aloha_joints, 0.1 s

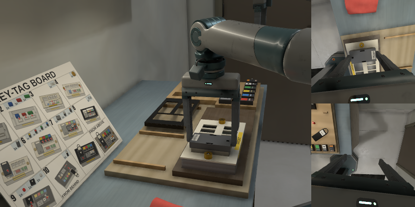R joints 100 62 -80 122 -75 104 -118, 476 -330 216, 0 0 -100, 0 -100 0, 128. L joints 81 86 -78 119 -89 93 -50, 434 511 98, 0 0 -100, 99 13 0, 99. Torso joints 628. Base. Camera 210 1177 469, 46 -81 -36, -88 -46 -7
[1.407, 1.506, -1.354, 2.075, -1.552, 1.619, -0.872, 0.78, 1.746, 1.085, -1.388, 2.133, -1.317, 1.809, -2.055, 1.00, 0.628, 0.000, 0.000, 0.000]

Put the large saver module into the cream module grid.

[1.383, 1.507, -1.370, 2.076, -1.573, 1.585, -0.874, 0.67, 1.746, 1.085, -1.388, 2.133, -1.317, 1.809, -2.054, 1.00, 0.628, 0.000, 0.000, 0.000]
